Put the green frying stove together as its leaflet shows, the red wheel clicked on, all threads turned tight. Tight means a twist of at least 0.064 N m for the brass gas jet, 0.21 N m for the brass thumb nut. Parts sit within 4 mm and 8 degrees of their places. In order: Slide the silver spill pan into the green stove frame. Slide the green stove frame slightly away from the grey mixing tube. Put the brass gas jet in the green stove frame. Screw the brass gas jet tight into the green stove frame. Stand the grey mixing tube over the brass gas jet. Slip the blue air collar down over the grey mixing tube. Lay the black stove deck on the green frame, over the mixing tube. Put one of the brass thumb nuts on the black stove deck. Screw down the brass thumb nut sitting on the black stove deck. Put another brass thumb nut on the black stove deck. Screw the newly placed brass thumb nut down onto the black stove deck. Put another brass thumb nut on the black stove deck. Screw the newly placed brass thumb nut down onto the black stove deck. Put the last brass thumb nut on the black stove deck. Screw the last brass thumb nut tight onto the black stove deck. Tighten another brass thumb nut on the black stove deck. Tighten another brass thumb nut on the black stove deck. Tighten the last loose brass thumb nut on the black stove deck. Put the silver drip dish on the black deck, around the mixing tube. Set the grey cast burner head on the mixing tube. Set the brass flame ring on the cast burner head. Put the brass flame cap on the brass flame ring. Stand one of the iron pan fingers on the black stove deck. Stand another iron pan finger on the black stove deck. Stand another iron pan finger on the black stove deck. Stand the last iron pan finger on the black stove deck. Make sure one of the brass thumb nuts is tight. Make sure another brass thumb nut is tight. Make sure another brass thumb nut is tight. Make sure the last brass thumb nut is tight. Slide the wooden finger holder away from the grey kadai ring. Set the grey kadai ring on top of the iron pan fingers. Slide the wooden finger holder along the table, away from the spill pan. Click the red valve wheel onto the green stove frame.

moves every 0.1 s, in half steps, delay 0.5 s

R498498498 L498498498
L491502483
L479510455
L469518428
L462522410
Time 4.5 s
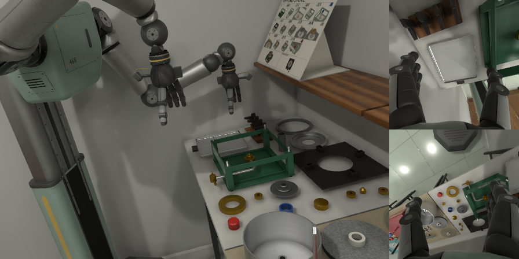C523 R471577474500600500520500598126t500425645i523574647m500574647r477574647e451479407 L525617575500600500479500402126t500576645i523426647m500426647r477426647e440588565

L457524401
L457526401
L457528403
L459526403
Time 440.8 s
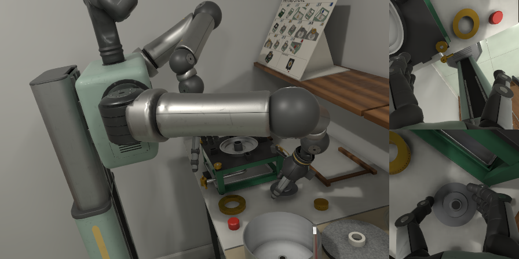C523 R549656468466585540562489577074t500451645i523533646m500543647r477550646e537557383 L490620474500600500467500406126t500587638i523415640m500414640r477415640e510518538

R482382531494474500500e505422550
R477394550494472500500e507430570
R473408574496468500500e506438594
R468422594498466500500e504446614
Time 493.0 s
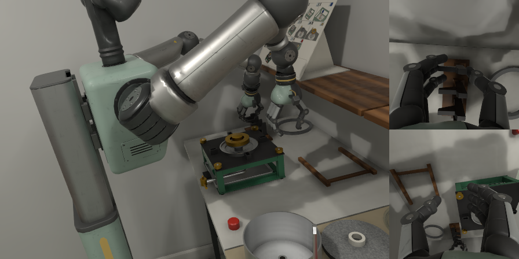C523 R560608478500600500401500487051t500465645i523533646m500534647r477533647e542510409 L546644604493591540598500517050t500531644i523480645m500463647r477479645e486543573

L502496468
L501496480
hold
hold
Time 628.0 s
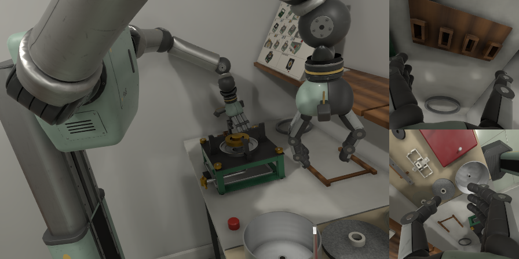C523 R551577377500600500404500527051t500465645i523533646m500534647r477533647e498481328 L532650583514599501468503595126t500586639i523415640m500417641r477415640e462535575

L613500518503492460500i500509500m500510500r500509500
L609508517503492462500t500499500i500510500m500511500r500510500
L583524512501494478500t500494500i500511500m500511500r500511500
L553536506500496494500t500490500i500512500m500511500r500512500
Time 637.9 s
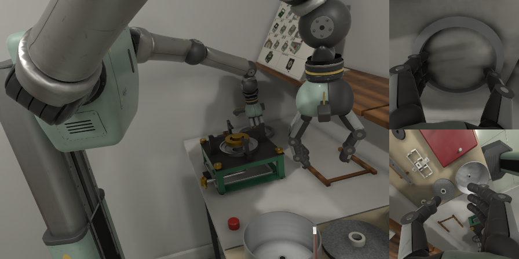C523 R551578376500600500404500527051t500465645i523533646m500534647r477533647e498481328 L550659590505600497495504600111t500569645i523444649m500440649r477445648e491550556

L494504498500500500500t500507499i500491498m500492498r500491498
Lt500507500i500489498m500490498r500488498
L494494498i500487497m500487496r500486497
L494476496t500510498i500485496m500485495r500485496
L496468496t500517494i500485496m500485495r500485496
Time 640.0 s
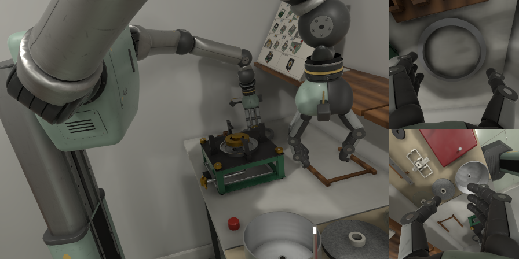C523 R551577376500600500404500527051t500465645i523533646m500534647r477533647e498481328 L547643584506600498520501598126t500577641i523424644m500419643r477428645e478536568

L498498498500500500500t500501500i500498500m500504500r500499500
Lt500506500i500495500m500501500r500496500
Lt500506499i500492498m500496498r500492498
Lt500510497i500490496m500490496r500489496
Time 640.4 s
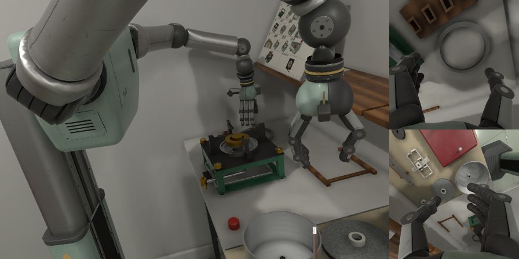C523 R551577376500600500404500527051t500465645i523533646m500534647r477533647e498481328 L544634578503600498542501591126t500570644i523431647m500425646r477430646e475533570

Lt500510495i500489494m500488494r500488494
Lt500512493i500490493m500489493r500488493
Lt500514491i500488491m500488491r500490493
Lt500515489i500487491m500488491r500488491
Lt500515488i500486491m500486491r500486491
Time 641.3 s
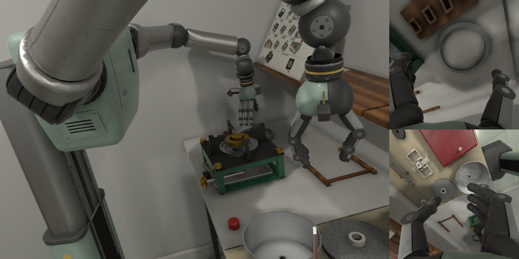C523 R551577377500600500404500527051t500465645i523533646m500534647r477533647e498481328 L544635578503600498542501591126t500587637i523413638m500412638r477413638e475533570

L500512504502548500500t500488510i500513508m500513508r500513508
L503518508502564500500t500489509i500512508m500510507r500511508
L501524508504574500500t500489508i500511507m500510507r500511507
L501524508504576500500t500488508i500511507m500511507r500511507
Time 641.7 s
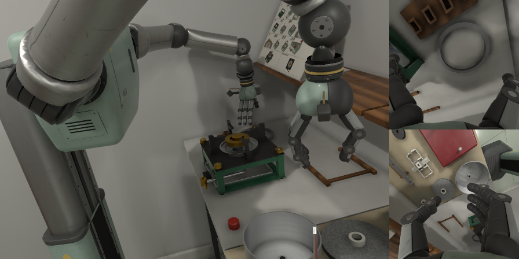C523 R551577377500600500404500527051t500465645i523533646m500534647r477533647e498481328 L544635578503600498543501590126t500601627i523401631m500398629r477400630e475533570

L501524508504576500500t500487507i500511506m500512507r500512506
L501522508504576498500t500487505i500510505m500512505r500511505
L500522506504576496500t500489503i500510503m500512503r500510503
L500524506504576496500i500508501m500510501r500508501
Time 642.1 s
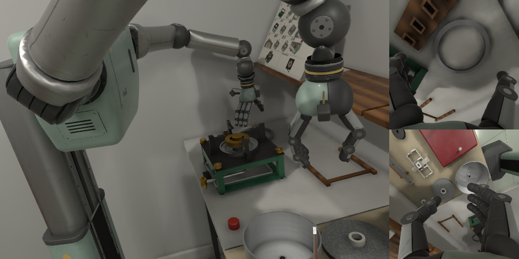C523 R551577377500600500404500527051t500465645i523533646m500534647r477533647e498481328 L545638580502600498575500566126t500589637i523414639m500412638r477414639e478534569

L503524508504574498500t500498500i500506500e523502486
L505522508504572502500t500499500i500505500m500505500r500504500
L506520504502564504500t500498500i500505500m500504500r500505500
L504522502500546504500t500496500
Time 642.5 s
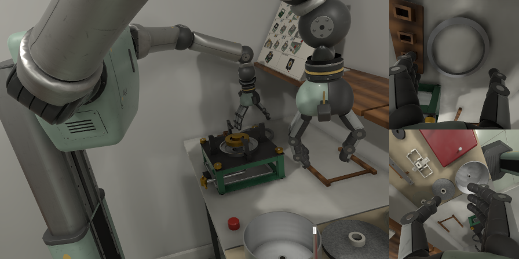C523 R551577377500600500404500527051t500465645i523533646m500534647r477533647e498481328 L545644582502600499599498514126t500575644i523426646m500426646r477427646e481535567

L502520500500528504500t500496500
Lt500496500
Lt500499500m500501500
Lt500496501i500503500m500503500r500503500
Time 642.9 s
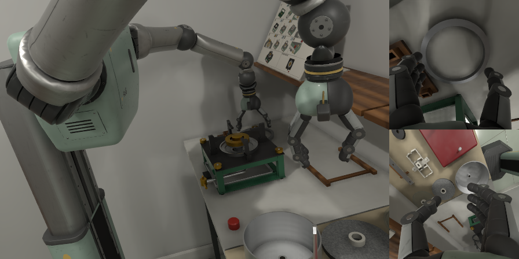C523 R551577377500600500404500527051t500465645i523533646m500534647r477533647e498481328 L547650584502600500591498459118t500571645i523434647m500435646r477434647e486536563

Lt500498500i500501500m500500501r500500499
Lt500496500i500510501m500508501r500509501
Li500510501m500508501r500510501
Lm500507500
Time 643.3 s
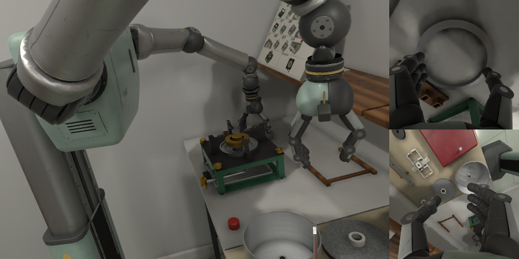C523 R551578377500600500404500527051t500465645i523533646m500534647r477533647e498481328 L548654585500600500583500444111t500566645i523437647m500437646r477438647e489538561

Li500507500m500505500r500507500
Li500505499m500504499r500505499
hold
hold
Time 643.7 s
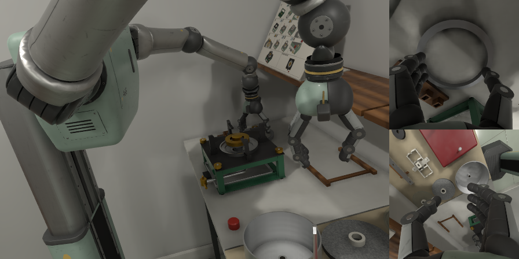C523 R551577377500600500404500527051t500465645i523533646m500534647r477533647e498481328 L547653585500600500583500444105t500563645i523442647m500441647r477442647e489538561

hold
hold
hold
Lt500501500
hold
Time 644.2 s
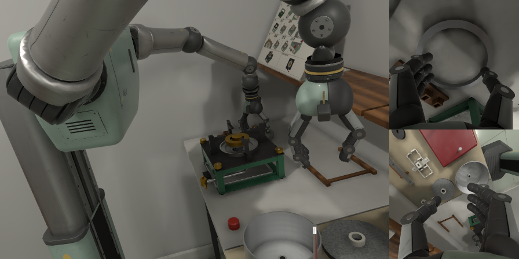C523 R551577377500600500404500527051t500465645i523533646m500534647r477533647e498481328 L547653585500600500583500444097t500565645i523452647m500450646r477452647e489538561

hold
Lt500503500
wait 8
L492506503502502502500
L490514505504502506500
L492524503
L496530498
L496520496
L498506496
Lt500502499
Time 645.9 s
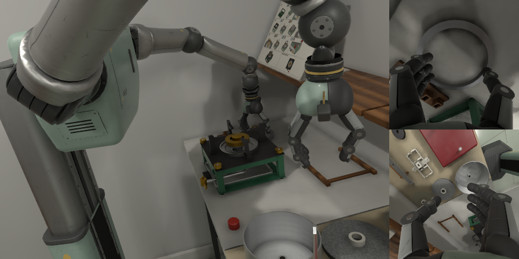C523 R551577377500600500404500527051t500465645i523533646m500534647r477533647e498481328 L546655586498600501582502443099t500566645i523452647m500450646r477452647e491539560

L498500498t500505499
Lt500504500i500491500m500492500r500491500
L498500496502500502500t500500502i500492500m500497501r500492500
L498498496t500497503i500491500m500497501r500492500
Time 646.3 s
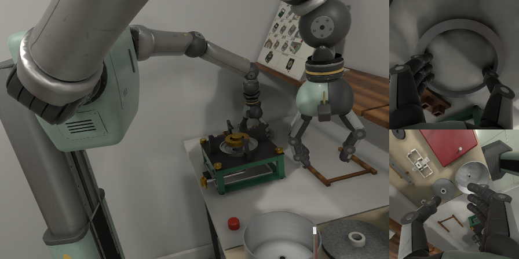C523 R551577376500600500404500527051t500465645i523533646m500534647r477533647e498481328 L546659586497600502582503443098t500566645i523452647m500450646r477452647e492542558

Lt500496503i500491499m500498501r500492500
Lt500498502i500490499m500497501r500492499
Lt500503500i500490499m500497501r500491499
Lt500509498i500491499m500496501r500491499
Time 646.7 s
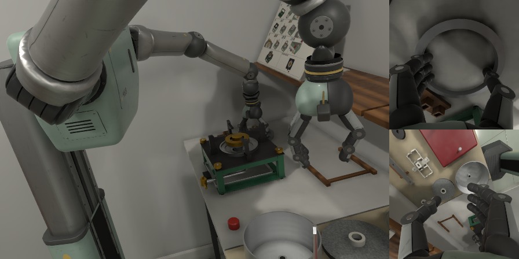C523 R551577377500600500404500527051t500465645i523533646m500534647r477533647e498481328 L546660586498600502582503443104t500568645i523449647m500447647r477449647e492543558

Lt500516494i500491499m500496501
Lt500521490i500490498m500495500r500491498
hold
hold
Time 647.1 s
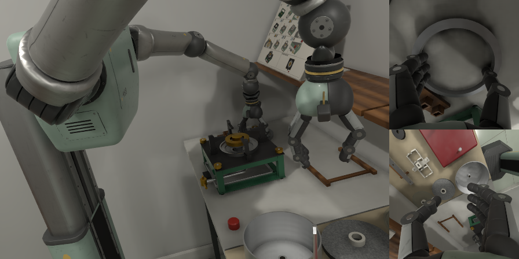C523 R551577376500600500404500527051t500465645i523533646m500534647r477533647e498481328 L547659585498600501582502443105t500565648i523442647m500442648r477442647e492542558

Lt500507497i500492499m500493499r500492499
Lt500510496i500490498m500492498r500490498
Lt500512495i500487497m500490497r500488497
Lt500516493i500485496m500488496r500486496
Lt500520492m500487496r500485496
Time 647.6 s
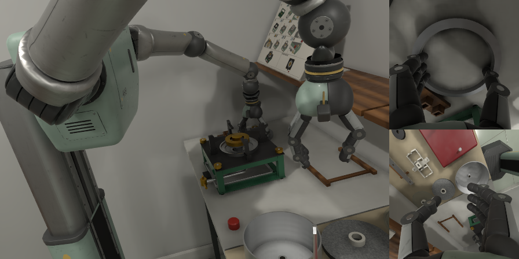C523 R551577376500600500404500527051t500465645i523533646m500534647r477533647e498481328 L546659586498600502582503443111t500568646i523444648m500439649r477443648e492542558

L494504500500500502500t500523490m500486495
L494500500
L494484500
L494468500
L498468498
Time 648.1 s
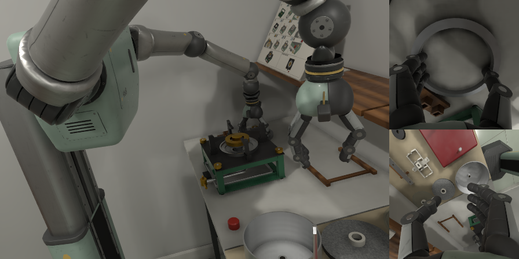C523 R551577376500600500404500527051t500465645i523533646m500534647r477533647e498481328 L547659585498600502582503443111t500565646i523441647m500436648r477441647e492542558

L498478496
hold
hold
L496482494500500498500
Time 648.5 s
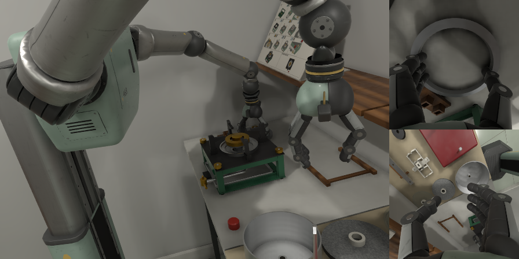C523 R551578377500600500404500527051t500465645i523533646m500534647r477533647e498481328 L546657586497600502582503443111t500565646i523441647m500436648r477441647e491540559

L491466491502498498500
L487450485502498498500
L485442479500498498500
L484432475
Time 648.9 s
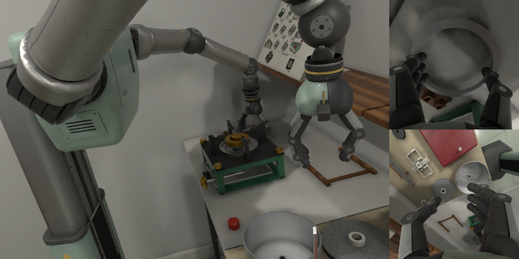C523 R551577376500600500404500527051t500465645i523533646m500534647r477533647e498481328 L546655586497600502582503443111t500565646i523441647m500436648r477441647e491539560

L486428471500496500500
L486426469500496502500
L484426465
L483430459
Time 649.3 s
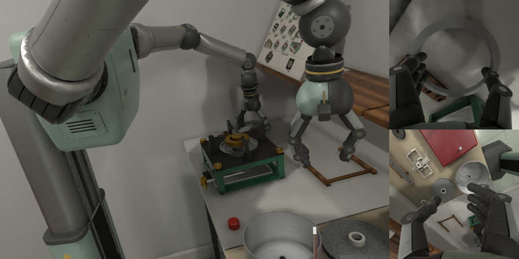C523 R551577377500600500404500527051t500465645i523533646m500534647r477533647e498481328 L544646583499600502583503445111t500565646i523441647m500436648r477441647e484533565

L481434455500498502500
L483438449
L482442445
L480448441500502500500
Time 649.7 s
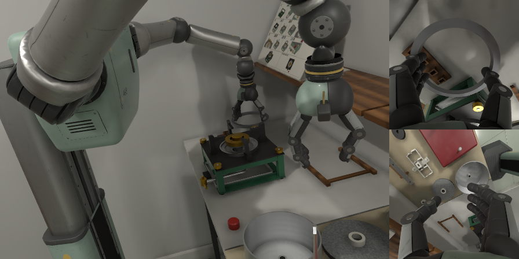C523 R551577377500600500404500527051t500465645i523533646m500534647r477533647e498481328 L541631576498600502584503446111t500565646i523441647m500436648r477441647e476526570

L480452437
L478456435e500482498
L477460433498502500500e502476498
L475464431e506476496
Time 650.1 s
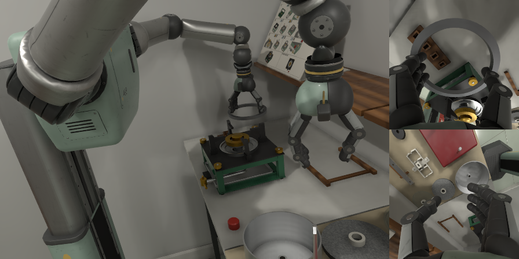C523 R551577377500600500404500527051t500465645i523533646m500534647r477533647e498481328 L538618566497600502585504447111t500565646i523441647m500436648r477441647e471523572

L475468430500502502500e514476493
L475474428e519482491
L475478426500502500500e519486491
L473480426e521480489
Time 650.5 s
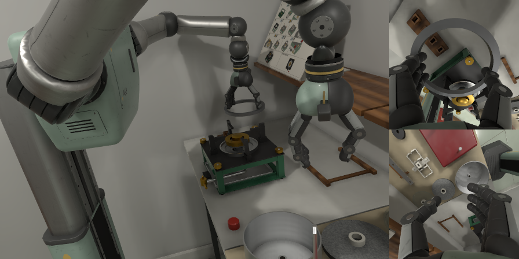C523 R551577377500600500404500527051t500465645i523533646m500534647r477533647e498481328 L534611554497600503584503446111t500565646i523441647m500436648r477441647e469521573

L473482428e523472486
L473488428e529478484
L473496428500502500500e535486482
L475510433e539492479
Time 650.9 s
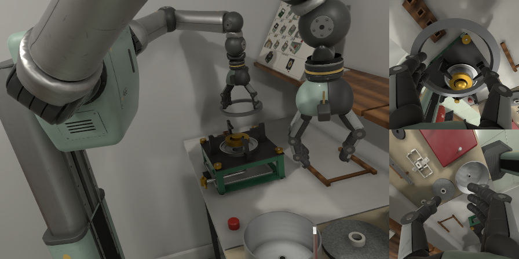C523 R551577377500600500404500527051t500465645i523533646m500534647r477533647e498481328 L529605536497600503583504445111t500565646i523441647m500436648r477441647e471516572

L480522445498502500500e537498477
L486528465
L491526483
L496514494
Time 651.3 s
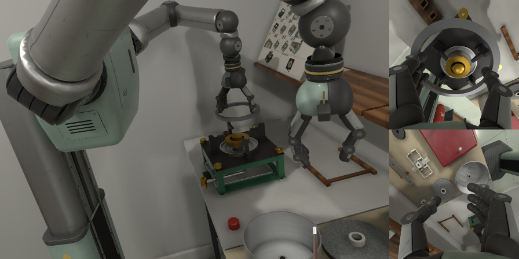C523 R551577377500600500404500527051t500465645i523533646m500534647r477533647e498481328 L524603521497600503583504445111t500565646i523441647m500436648r477441647e477511568

hold
hold
hold
L498506498
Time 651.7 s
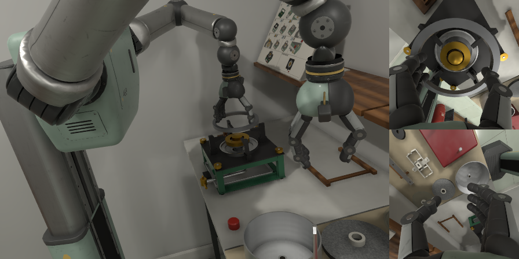C523 R551578376500600500404500527051t500465645i523533646m500534647r477533647e498481328 L521609512497600502583504444111t500565646i523441647m500436648r477441647e482512566

L498518498
L498520498
L498516496
L498506496
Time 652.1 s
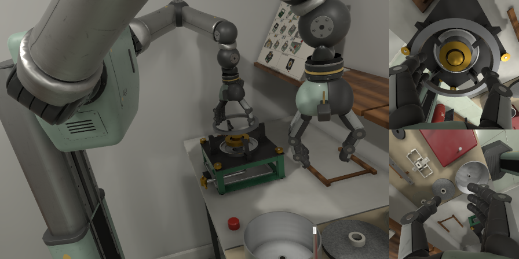C523 R551577377500600500404500527051t500465645i523533646m500534647r477533647e498481328 L521610513497600502583504444111t500565646i523441647m500436648r477441647e483512566

hold
hold
hold
L496496498
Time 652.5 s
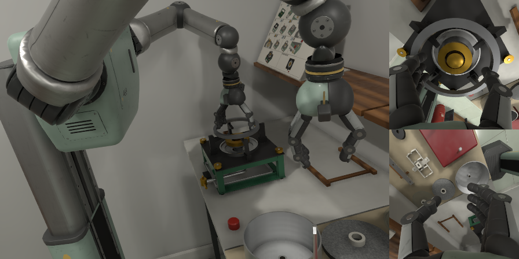C523 R551577376500600500404500527051t500465645i523533646m500534647r477533647e498481328 L521615512497600502583504444111t500565646i523441647m500436648r477441647e484514565

L496498498
L498502498498500500500
L498504498
L496504498
L498502498
L498500498
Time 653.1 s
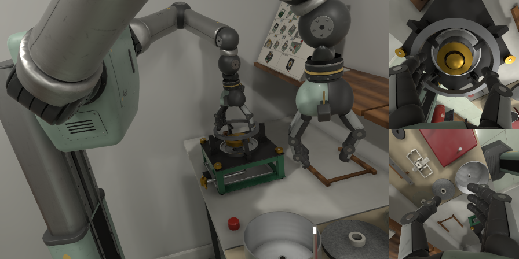C523 R551577376500600500404500527051t500465645i523533646m500534647r477533647e498481328 L521616512497600502583504444111t500565646i523441647m500436648r477441647e484515565

hold
L498496498500500500500
hold
hold
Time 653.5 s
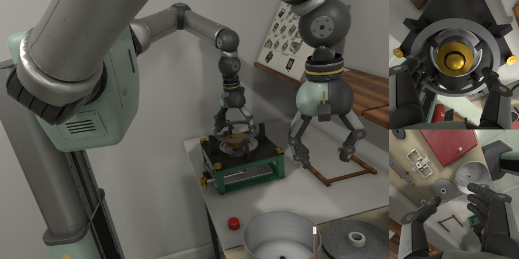C523 R551577376500600500404500527051t500465645i523533646m500534647r477533647e498481328 L521617512497600501583503444111t500565646i523441647m500436648r477441647e484515565

hold
hold
hold
Lt500505499i500498500m500496499r500498500
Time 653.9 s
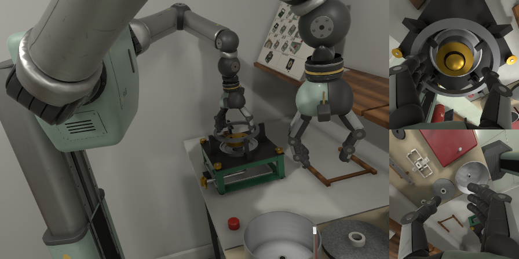C523 R551578376500600500404500527051t500465645i523533646m500534647r477533647e498481328 L521617512498600501583502444111t500565646i523441647m500436648r477441647e484516565

Lt500498498i500498499m500500498
L498496500m500501498
Lr500498499
L496500500t500499500i500499500m500499500
Li500499500m500502500
Li500499500
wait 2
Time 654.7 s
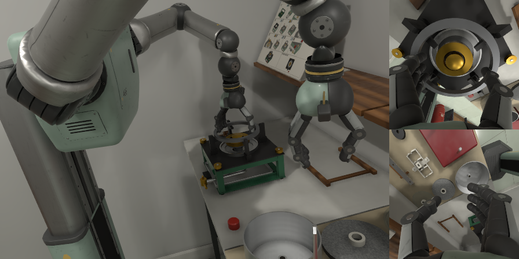C523 R551577376500600500404500527051t500465645i523533646m500534647r477533647e498481328 L521617512498600501583503444109t500564645i523441647m500436647r477440647e484516565

L498498498
hold
hold
hold
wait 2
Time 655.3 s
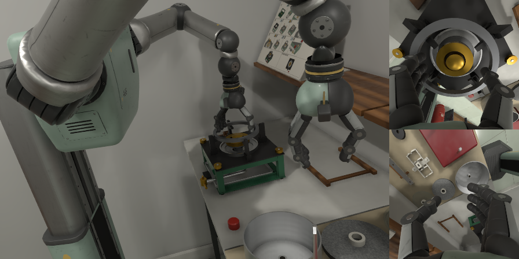C523 R551577376500600500404500527051t500465645i523533646m500534647r477533647e498481328 L521617512497600501583503444106t500562645i523439647m500439647r477439646e484516565

L498482500
L498460500
L498462498502500500500
L496482498
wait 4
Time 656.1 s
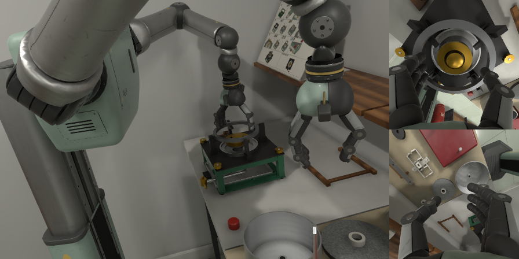C523 R551578376500600500404500527051t500465645i523533646m500534647r477533647e498481328 L521613512498600501583503444106t500562645i523439647m500439647r477439646e483514566

L496502528500478498500t500503499i500497500m500497500r500497500
L494506561500452496500t500506499i500494500m500494500r500494500
L492512585500434494500t500508500i500491500m500491500r500492500
L490516597502424494500t500511500i500489500m500489500r500493501
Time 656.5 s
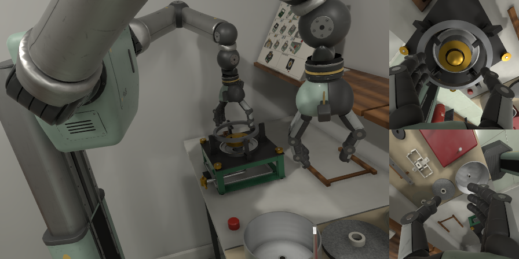C523 R551577376500600500404500527051t500465645i523533646m500534647r477533647e498481328 L521611512497600502583503444106t500562645i523439647m500439647r477439646e483513566

L493522603504420496500t500512498i500489498m500490498r500490499
L495526599504422498500t500510497i500489496m500489496r500488496
L496530596508420497500t500510495i500489494m500489494r500487494
L496534596512420495500t500513492i500488492m500488492r500487492
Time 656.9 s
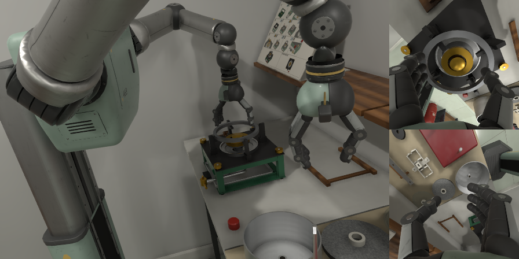C523 R551578376500600500404500527051t500465645i523533646m500534647r477533647e498481328 L520612521499600501594502465113t500565645i523435647m500435647r477435646e472517571

L496536594514420493500t500515490i500488491m500488491r500487491
L494538593512422493500t500514490i500489492m500489492r500489492
L496544584508422493500t500510493m500492495
L499550574503422490500
